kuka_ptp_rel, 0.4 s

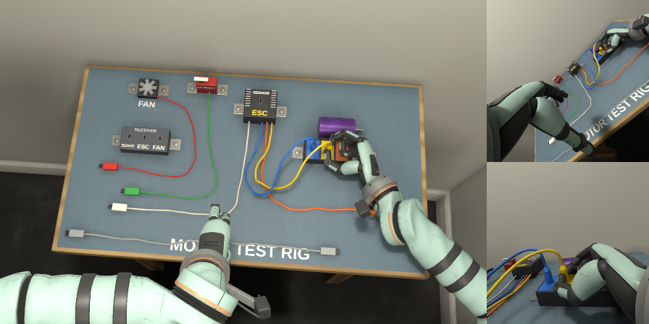R joints 63 62 -44 101 -160 25 -78, 688 -134 31, 35 83 -44, 93 -26 26, 1, tips 21 29 91, 15 46 92, 6 37 53. L joints 142 61 -86 122 121 -100 123, 472 53 158, 0 0 -100, -100 0 0, 81, tips 13 10 103, 18 -89 104, 3 -90 105. Torso joints 112. Base. Camera 343 9 979, 31 2 -95, 3 -100 -1

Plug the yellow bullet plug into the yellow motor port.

R: PTP_REL {A1 -0.02, A2 0.04, A3 0.05, A4 0.08, A5 -0.01, A6 0.04, A7 0.00}
R: GRIP(8.7)
R: SET_thumb({thumb_x -0.4, thumb_y -10.9, thumb_z 2.3})
R: SET_index({index_x -1.7, index_y 12.0, index_z 2.2})
L: PTP_REL {A1 0.08, A2 -0.01, A3 0.00, A4 0.07, A5 0.05, A6 -0.03, A7 0.09}
